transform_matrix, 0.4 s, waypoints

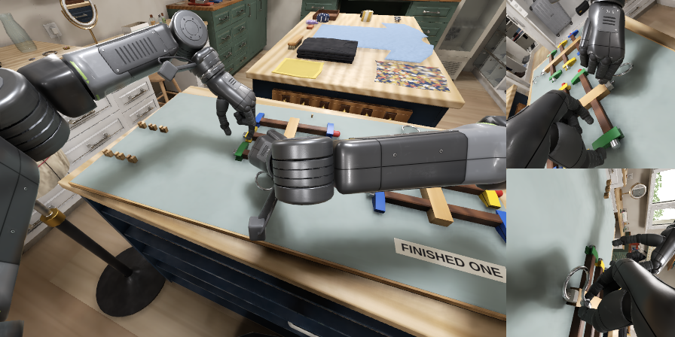R 487 7 60, 55 -36 -76, 56 83 1, 3, tips 16 34 125, 16 59 126, 7 45 63, -10 43 56, -22 42 51. L 569 114 86, 0 0 -100, 20 98 0, 24, tips 16 -19 125, 16 -74 126, 6 -43 74, -10 -41 66, -21 -39 60. Base. Camera 158 13 392, 69 11 -72, 14 -99 -2
right matrix: -0.627 0.555 0.546 0.487 0.423 0.832 -0.359 0.007 -0.654 0.006 -0.757 0.060; gripper: 0.003; thumb: 0.016 0.034 0.125; index: 0.016 0.059 0.126; middle: 0.007 0.045 0.063; ring: -0.010 0.043 0.056; little: -0.022 0.042 0.051
left matrix: -0.980 0.201 -0.003 0.569 0.201 0.980 0.002 0.114 0.003 0.001 -1.000 0.086; gripper: 0.024; thumb: 0.016 -0.019 0.125; index: 0.016 -0.074 0.126; middle: 0.006 -0.043 0.074; ring: -0.010 -0.041 0.066; little: -0.021 -0.039 0.060
base: 0.000 0.000 0.000

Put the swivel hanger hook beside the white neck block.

right matrix: -0.592 0.206 0.779 0.452 0.125 0.979 -0.164 0.017 -0.796 0.000 -0.605 0.043; gripper: 0.000; thumb: 0.016 0.044 0.122; index: 0.017 0.047 0.121; middle: 0.007 0.044 0.063; little: -0.021 0.041 0.051
left matrix: -0.981 0.192 0.004 0.564 0.192 0.981 0.003 0.015 -0.003 0.004 -1.000 0.067; thumb: 0.015 -0.020 0.124; index: 0.015 -0.074 0.126
